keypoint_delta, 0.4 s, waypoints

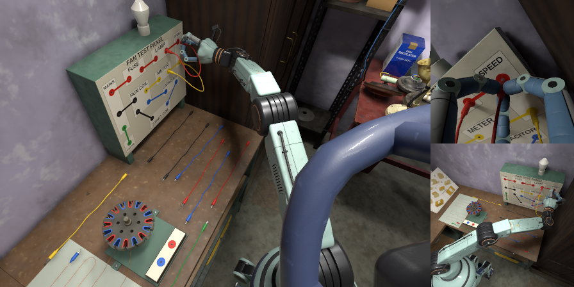R -106 486 910, -89 -3 46, 14 93 33, 6, tips 0 -11 132, 9 5 131, -9 7 132. Base. Camera 852, 4 77 63, 100 -5 0

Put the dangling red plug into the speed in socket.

R498500501501506502499494498t500506497i492495495m511492492 B500500500
